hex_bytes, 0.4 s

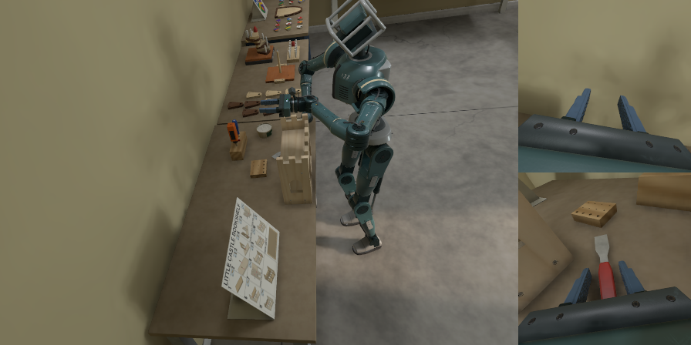R -69 1363 1642, -66 53 -53, -63 0 78, 50. L -134 864 1333, -99 -6 9, 9 0 100, 50. Base. Camera 1386, -12 68 72, 99 17 0

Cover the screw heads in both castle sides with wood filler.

7D38038358008008008B68008008008008008008BD800800800
